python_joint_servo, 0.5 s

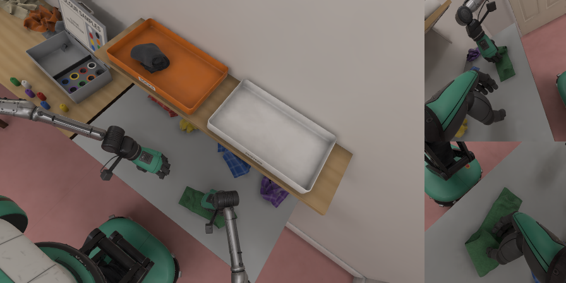R joints 64 48 -65 97 74 -85 -53, 479 -216 38, 6 -48 -88, -10 87 -48, 33, tips 15 23 124, 21 71 125, 4 70 125, -12 70 122, -28 71 109. L joints -54 133 52 119 107 -30 -12, 434 56 142, -1 0 -100, -34 94 0, 49, tips 15 -15 124, 21 -79 126, 4 -79 126, -13 -80 122, -27 -82 109. Torso joints 224. Base. Camera 322 -179 978, 38 15 -91, 58 -81 11
right.servo_j([1.112, 0.840, -1.136, 1.696, 1.290, -1.486, -0.927])
right.gripper.move(0.033)
right.move_thumb(0.015, 0.023, 0.124)
right.move_index(0.021, 0.071, 0.125)
right.move_middle(0.004, 0.070, 0.125)
right.move_ring(-0.012, 0.070, 0.122)
right.move_little(-0.028, 0.071, 0.109)
left.servo_j([-0.948, 2.324, 0.909, 2.069, 1.867, -0.525, -0.208])
left.gripper.move(0.049)
left.move_thumb(0.015, -0.015, 0.124)
left.move_index(0.021, -0.079, 0.126)
left.move_middle(0.004, -0.079, 0.126)
left.move_ring(-0.013, -0.080, 0.122)
left.move_little(-0.027, -0.082, 0.109)
torso.move(0.224)
base.move(0.000, 0.000, 0.000)

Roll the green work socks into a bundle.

right.servo_j([1.062, 0.871, -1.072, 1.675, 1.416, -1.415, -1.014])
right.gripper.move(0.030)
right.move_thumb(0.015, 0.024, 0.124)
right.move_index(0.021, 0.069, 0.125)
right.move_middle(0.004, 0.069, 0.125)
right.move_ring(-0.012, 0.069, 0.122)
right.move_little(-0.028, 0.072, 0.109)
left.gripper.move(0.050)
left.move_thumb(0.015, -0.014, 0.124)
